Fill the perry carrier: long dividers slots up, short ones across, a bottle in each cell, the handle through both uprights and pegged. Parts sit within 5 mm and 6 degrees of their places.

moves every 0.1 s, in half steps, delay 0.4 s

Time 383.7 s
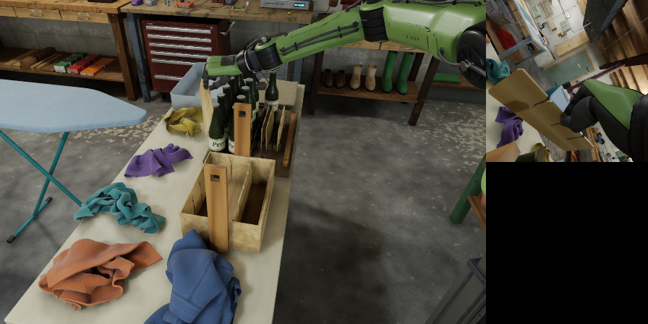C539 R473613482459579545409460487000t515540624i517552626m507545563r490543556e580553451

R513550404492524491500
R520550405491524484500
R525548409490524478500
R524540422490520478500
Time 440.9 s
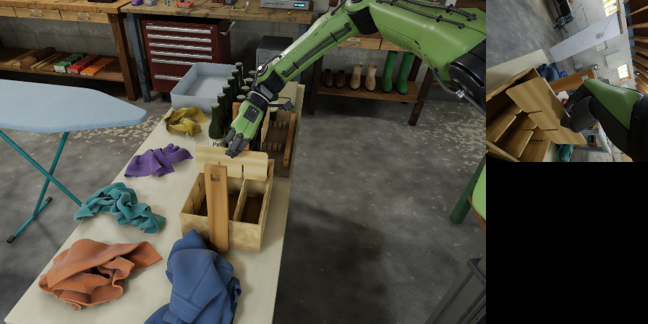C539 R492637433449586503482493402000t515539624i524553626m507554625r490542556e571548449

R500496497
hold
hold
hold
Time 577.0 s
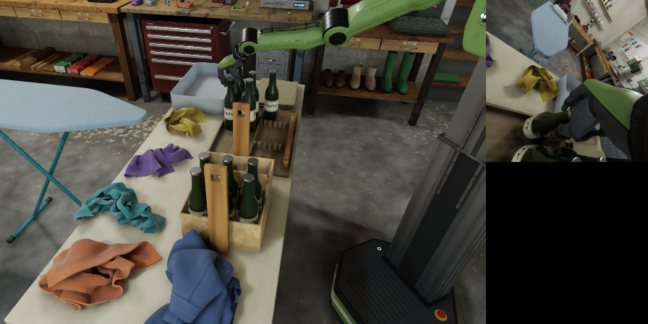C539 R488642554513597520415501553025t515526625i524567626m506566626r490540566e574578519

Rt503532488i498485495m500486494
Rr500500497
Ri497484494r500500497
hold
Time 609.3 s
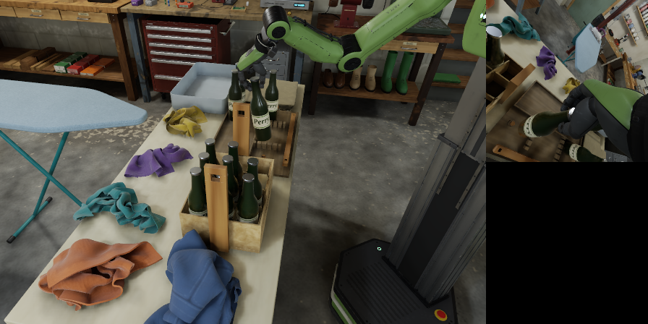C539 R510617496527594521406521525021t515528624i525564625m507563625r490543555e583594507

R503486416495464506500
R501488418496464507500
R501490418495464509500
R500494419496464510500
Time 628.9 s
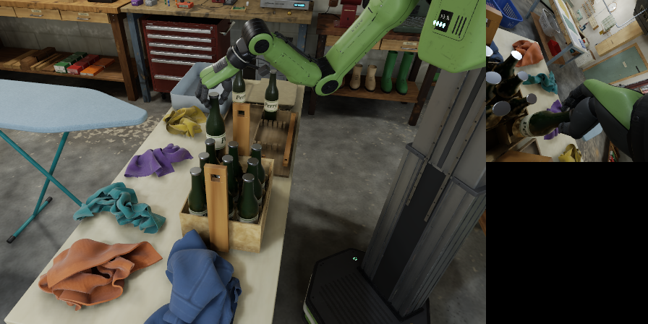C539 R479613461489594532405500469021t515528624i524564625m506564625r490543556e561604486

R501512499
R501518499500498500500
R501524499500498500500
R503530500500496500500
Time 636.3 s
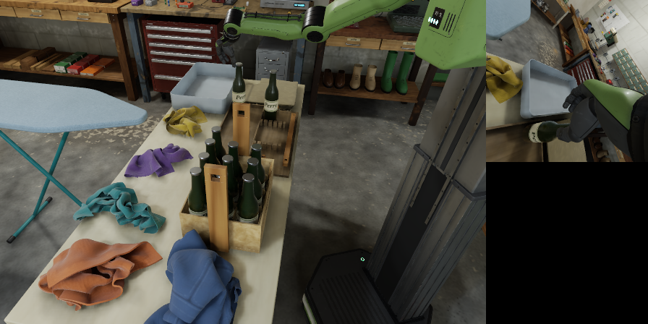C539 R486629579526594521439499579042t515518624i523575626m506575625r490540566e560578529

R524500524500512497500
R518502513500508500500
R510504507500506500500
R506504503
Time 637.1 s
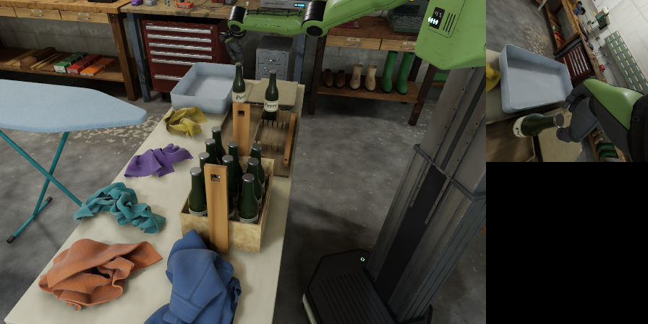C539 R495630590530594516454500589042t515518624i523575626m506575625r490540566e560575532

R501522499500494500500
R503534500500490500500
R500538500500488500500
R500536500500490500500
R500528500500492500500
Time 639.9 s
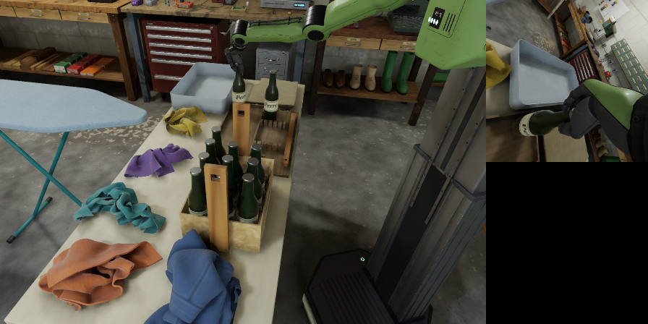C539 R496641591529594519445500583021t515528624i524565625m506564625r490540562e561578530

R498462496500508500500
R497452489501508499500r500501498
R497456468500502494500
R494466446499492489500
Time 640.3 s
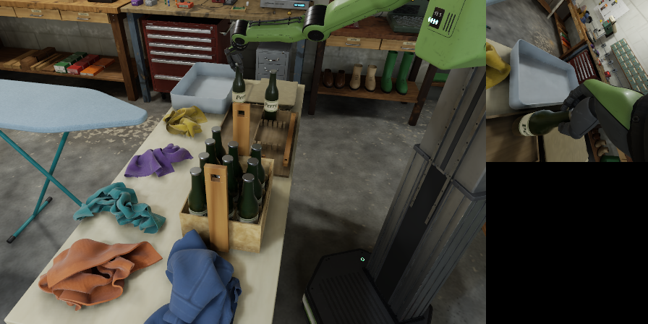C539 R496641590529594519445500584021t515528624i525564625m507564625r490541559e561578530

R493480424499482486500
R495486407499476483500
R499488397498474485500
R501486397498472485500
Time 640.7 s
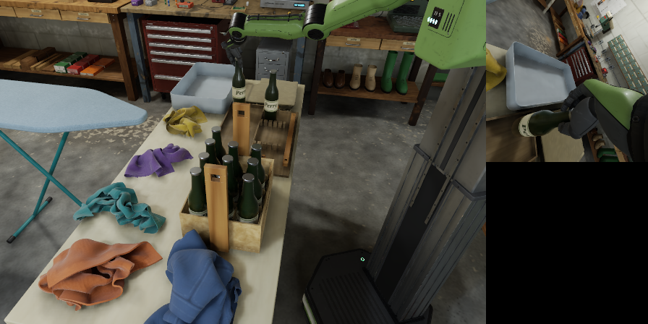C539 R495634588531593518449501586021t515528624i525564625m507564625r490542556e561577531

R504484394496470486500
R507484393497470489500
R508484392495468490500
R511482395494468492500
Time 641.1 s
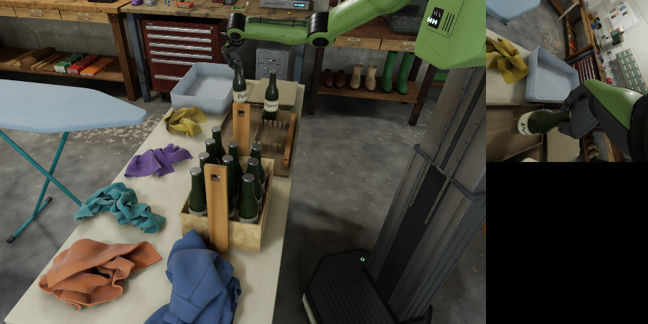C539 R494631570538590523437507577021t516528624i525564625m507564625r490542556e566584529

R513480393493468493500
R514480394494468495500
R517478394493468496500
R520478397491468498500
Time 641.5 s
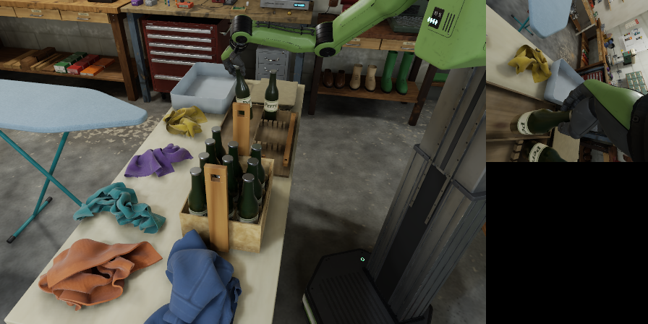C539 R496628549539587530422514561021t516528624i525564625m507564625r490542556e570590526

R521478395490468499500
R521476395490468499500
R524476395489466501500
R526476397487466502500
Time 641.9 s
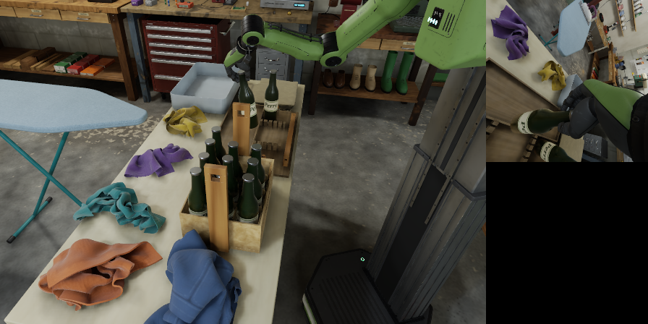C539 R500624528534587535411518541021t516528624i525564625m507564625r490542556e574597520

R526474397487466502500
R524474398486466504500
R523474400486468506500
R520476403485468505500
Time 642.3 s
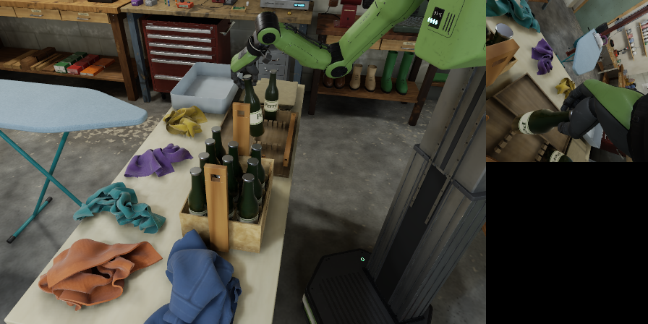C539 R505620507525590536404520517021t516528624i525564625m507564625r490542556e577603512

R515476403486468504500
R506478406488466505500
R492484413489466506500
R477492421492468509500
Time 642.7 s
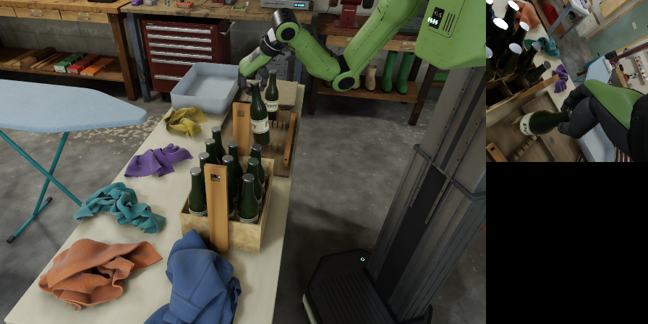C539 R510616487513594533402517491021t516528624i525564625m507564625r490542556e580609499

R466498440498472511500
R458500460502476513500
R459502480505482512500
R463502491505486512500
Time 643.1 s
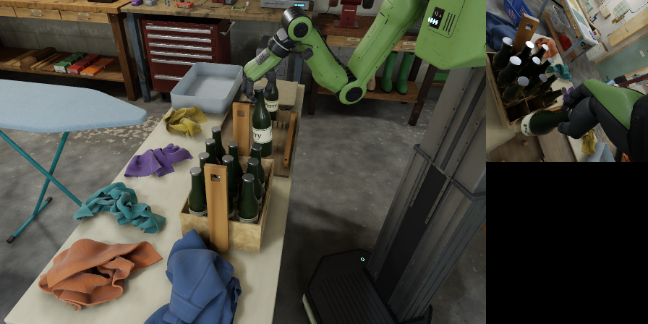C539 R511612468502596526406511467021t516528624i525564625m507564625r490542556e581612484

R470500497506490511500
R477498498505492510500
R486498498
R493498499502498504500
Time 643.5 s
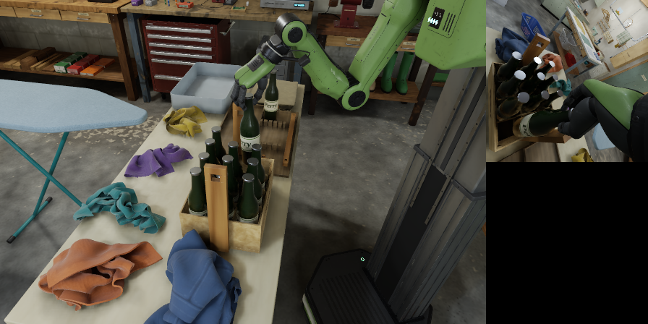C539 R503613459490596526413504450021t516528624i525564625m507564625r490542556e580611476

hold
hold
hold
hold
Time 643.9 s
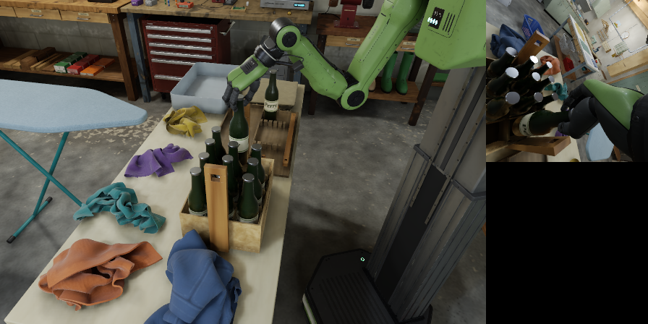C539 R497613458482594528416500445021t516528624i525564625m507564625r490542556e579611476

hold
R504498498
R504502498
R504504498
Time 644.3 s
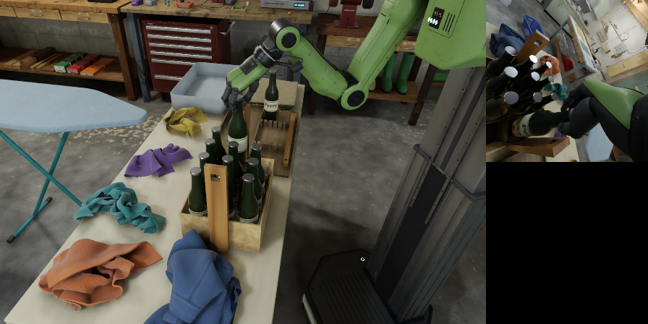C539 R496613458481594529417500445021t516528624i525564625m507564625r490542556e579611476

R501506499
R501510499i496484494r500501500
R501514499
R501518499500500500500
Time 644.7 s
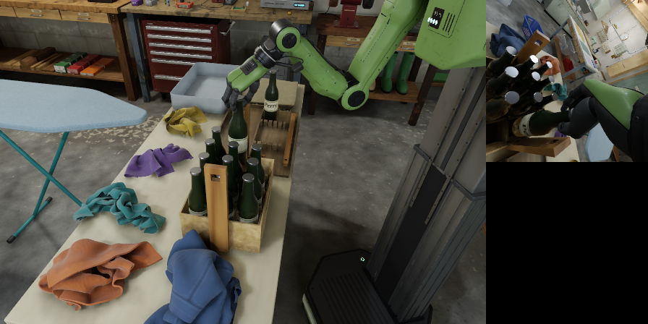C539 R497614458481594528417500445021t516528624i525564625m507564625r490542556e580611476

R501522499
R501530499500498500500
R501542499
R501552499
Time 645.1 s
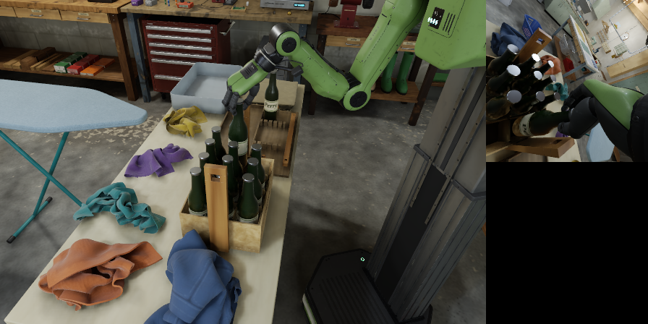C539 R497617458481594528417500445021t516528624i523564625m507564625r490543556e581612476

R503558500
R503558500
R501550499
R501538499501498501500
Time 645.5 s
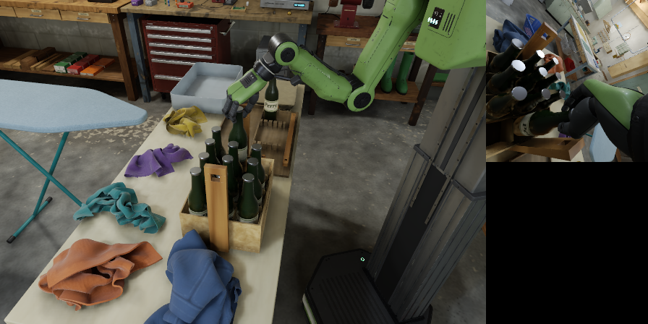C539 R497624458481594528417500444021t516528624i523565625m506564625r490543556e585613477

R501524499
R501518499
R501510499
R503504500
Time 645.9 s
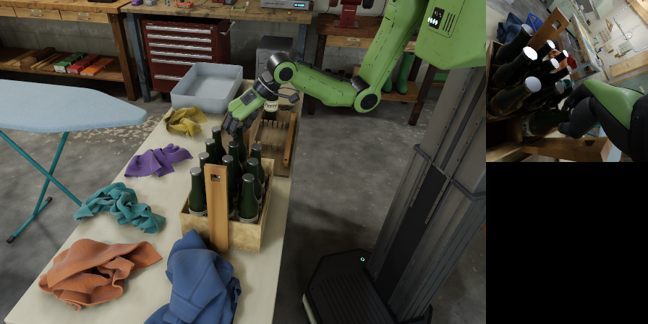C539 R497637458481594528417500444021t516528624i523565625m506564625r490543556e590615478

R503500500
hold
hold
R500502500t500516496i499492498m500493497
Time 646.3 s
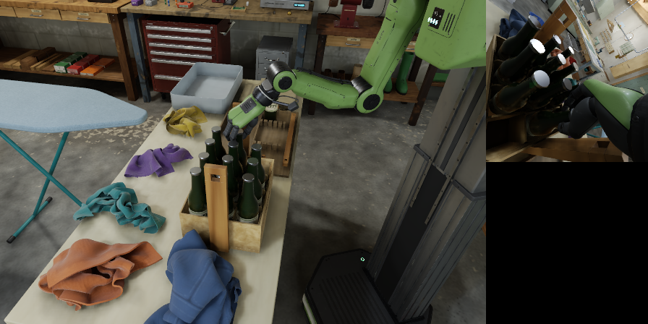C539 R496642458481594528418500443021t516528624i523565625m506564625r490543556e592615478

Rt501500500i500499500m500499500
Rt500499500i500502500m500501500
Rt500498500i500503500m500503500
Rt500497500i500504500m500504500
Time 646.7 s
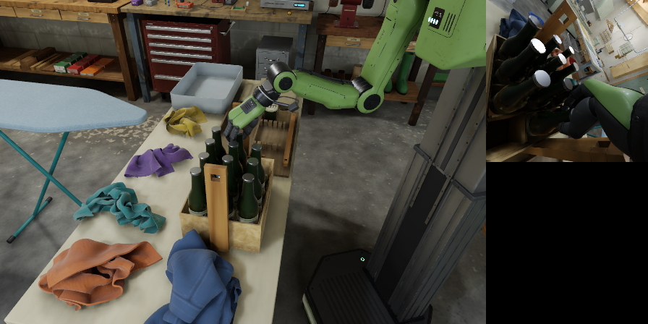C539 R497642458480594528418500443021t516528624i523565625m506564625r490543556e592615478

Rt500494500i500506500m500507500r500499502
Rt500496500i500505500m500506500r500498506
Ri500502500r500497507
Rm500501500r500498506
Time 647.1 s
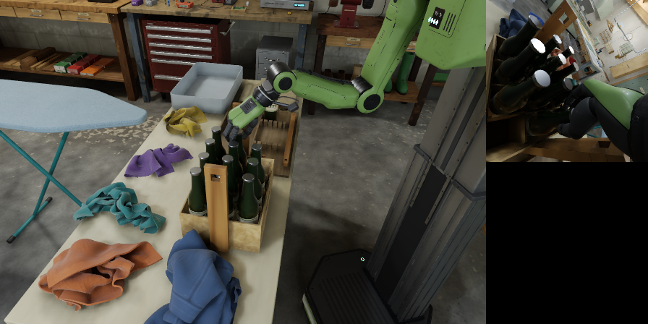C539 R497642458480594528418500443027t515525624i523568626m506567626r490543556e592615478

Rm500499500r500499504
R500494500t500497500i500503500m500502500r500500503
R500482500
R499470499500502500500t500498500
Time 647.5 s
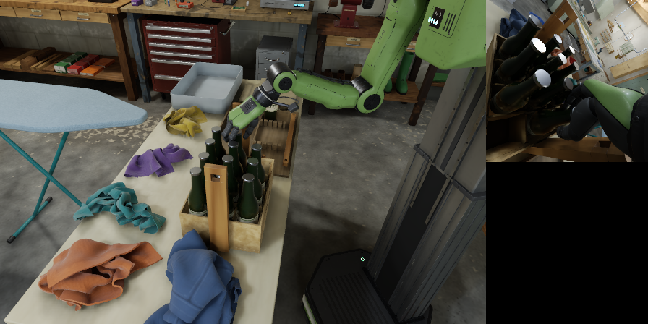C539 R497642458480594528418500443037t515521624i524573626m506573626r490540562e592615478

R497460500
R490454502499504499500
R476450503497508500500
R454454510494514500500
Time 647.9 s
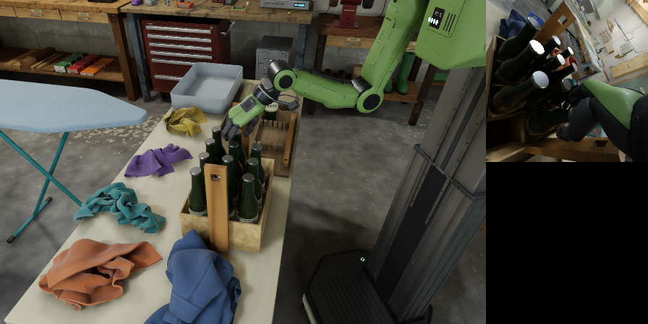C539 R497640458480594528418500443041t515519624i524575626m506575626r490540566e592615478

R433458518491522498500
R421466534491528498500
R419474554491534498500
R432484573494536497500
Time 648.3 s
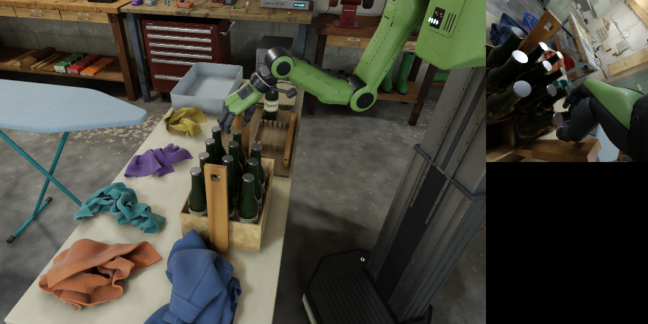C539 R493630458482594527415499447042t515519624i524575626m506575626r490540566e586614478

R447492589497536497500
R462500600500534497500
R470504605501534499500
R475506606503532500500
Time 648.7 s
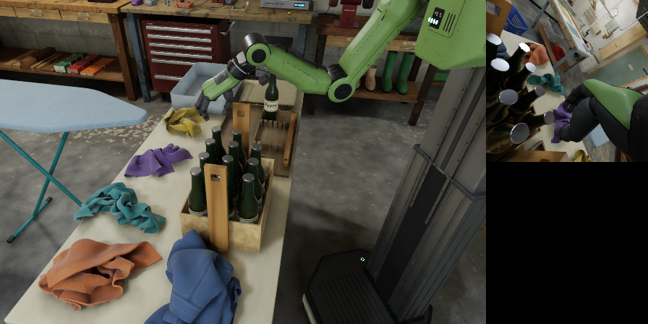C539 R477624466490596525406498467042t515519624i524575626m506575626r490540566e571607481

R479506607503532500500
R483506609503532500500
R486506608503532500500
R491506602501530501500
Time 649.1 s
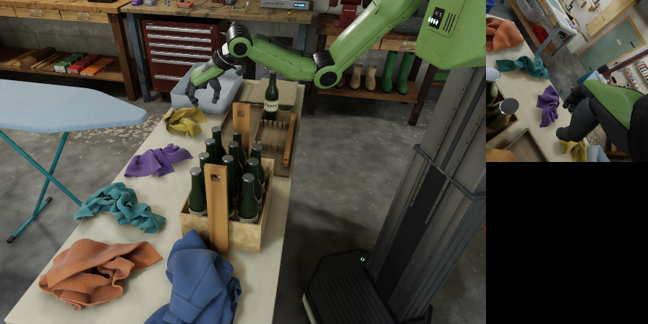C539 R469624487498597526400500491042t515519624i524575626m506575626r490540566e562601491

R493504588501526501500
R497502570501520501500
R498500550501514501500
R500498530501508501500
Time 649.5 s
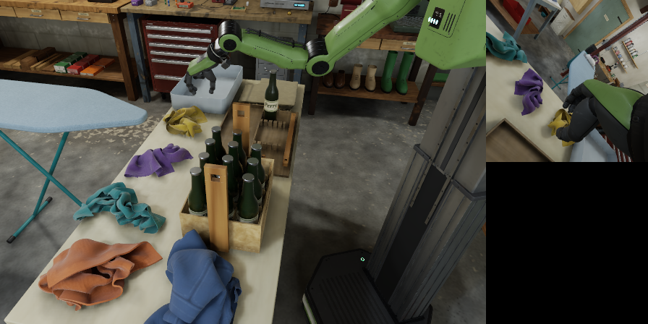C539 R465626509505596527401501514042t515519624i524575626m506575626r490540566e559596502

hold
R500500503
R500500500500500500500
hold
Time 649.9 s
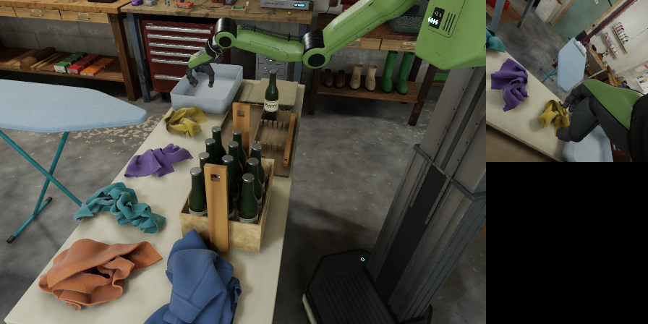C539 R464626522508596526404500528042t515519624i524575626m506575626r490540566e557591508

B497500499
B487500497
B474500494
B460500492
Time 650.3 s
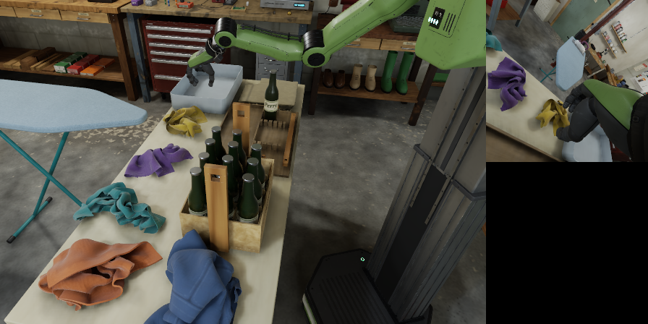C539 R464626523508596526404500528042t515519624i524575626m506575626r490540566e557591508

B449501489
B441501487
B437501486
B437501487
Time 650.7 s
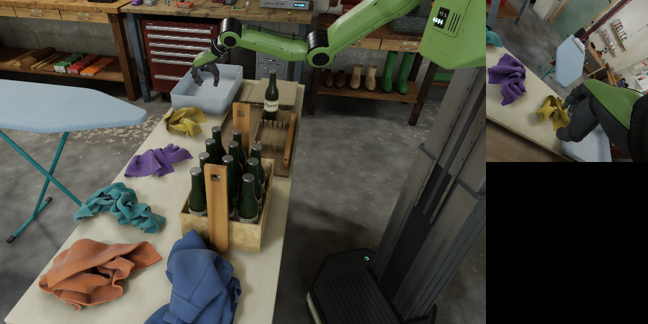C539 R471627526508596526404500529042t515519624i524575626m506575626r490540566e562591510

B440501487
B446500489
B455500491
B467500492
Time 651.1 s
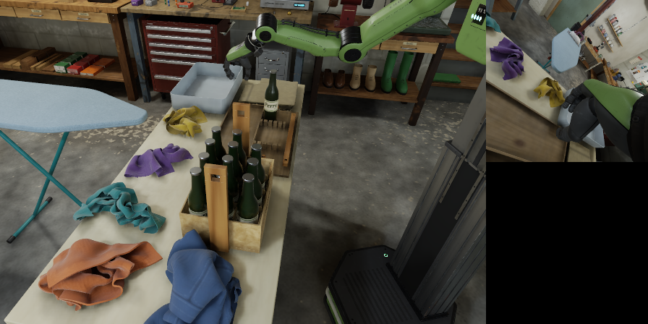C539 R500626538509596526406500533042t515519624i524575626m506575626r490540566e588591518

B481500495
hold
hold
hold
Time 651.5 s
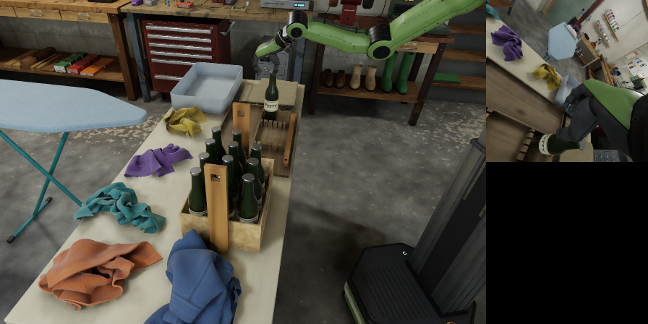C539 R524626547509596525407500536042t515519624i524575626m506575626r490540566e612591524

hold
hold
R507498519500506500500
R505502537499514501500
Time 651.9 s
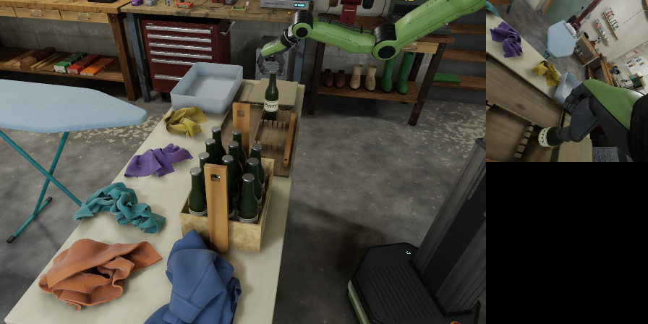C539 R527626548510596525407500536042t515519624i524575626m506575626r490540566e618591525

R505506558499520501500
R510506570499524501500
R514504574499526501500
R518504567497524503500
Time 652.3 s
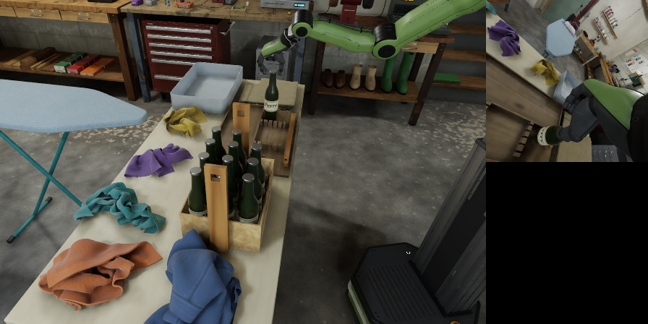C539 R528626550511596525408500539042t515519624i524575626m506575626r490540566e618591526

R516506552499518501500
R513508536499514501500
R510508522
R508506512500506500500
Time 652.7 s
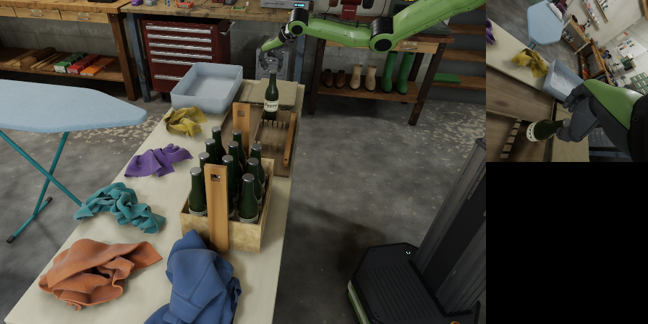C539 R529628564514597521416500554042t515519624i524575626m506575626r490540566e617587531

hold
R501500501
hold
hold
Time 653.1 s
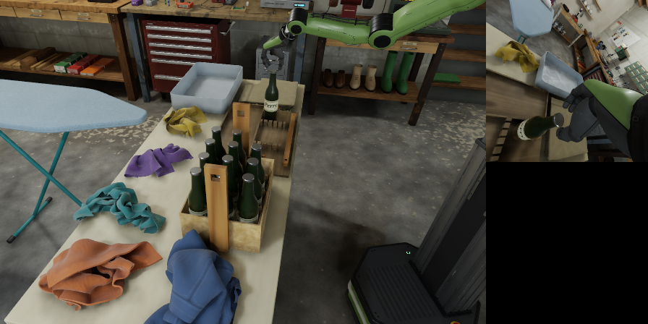C539 R531629571514597519421500561042t515519624i524575626m506575626r490540566e617585533

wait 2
R499510499500498500500
R499524499500494500500
R497536497500492500500
R499542499500492500500
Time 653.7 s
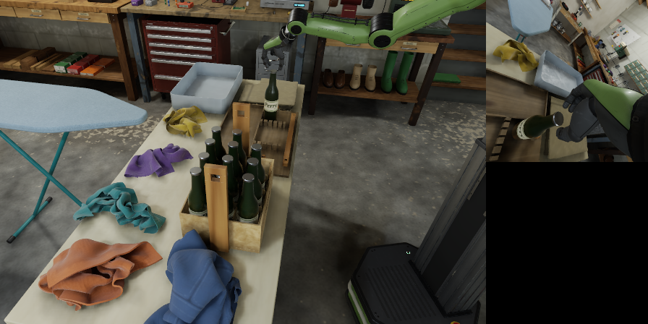C539 R532630572515597519422500562042t515519624i524575626m506575626r490540566e617584533

R499538499500494500500
R500530500500494500500
R499520499
R500514500500498500500
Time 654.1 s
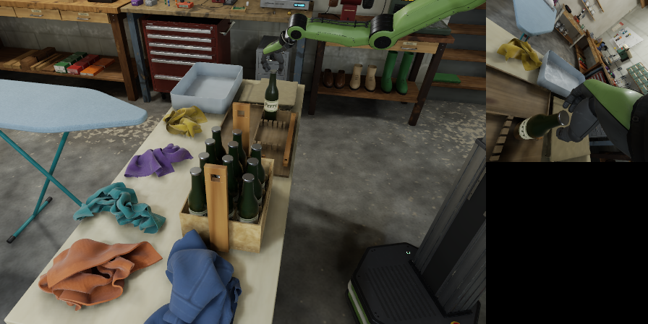C539 R531635571514597520419500559042t515519624i524575626m506575626r490540566e617585533

hold
hold
hold
Rt500506500i500494500m500494500
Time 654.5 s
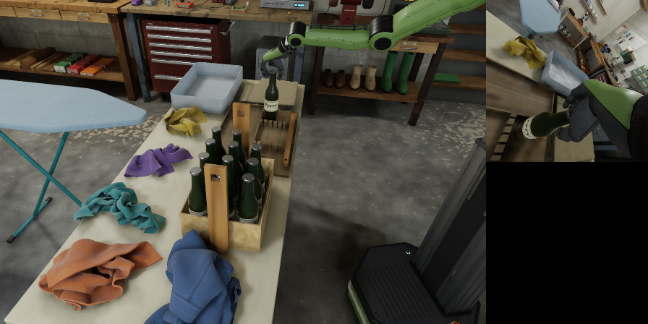C539 R531641572514597520417500556042t515519624i524575626m506575626r490540566e616586531

hold
Ri500494500m500494500
Rt500505500i500494500m500494500
Ri500494500m500494500
Rt500504500i500493500m500494500
